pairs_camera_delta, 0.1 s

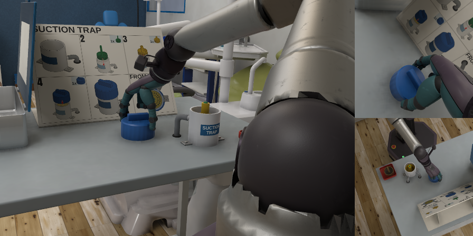R -100 8 897, -5 96 29, -78 -22 58, 84, tips 15 -1 124, 24 98 125, 6 98 125, -10 40 66, -22 39 59. Camera 312, 5 -96 -29

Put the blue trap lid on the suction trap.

position x=+0 y=+0 z=+0 grip=-17 thumb thumb_x=+1 thumb_y=+23 thumb_z=+0 index index_x=-1 index_y=-10 index_z=+2 middle middle_x=+0 middle_y=-10 middle_z=+0 ring ring_x=+0 ring_y=+0 ring_z=-2 little little_x=+1 little_y=+0 little_z=-3
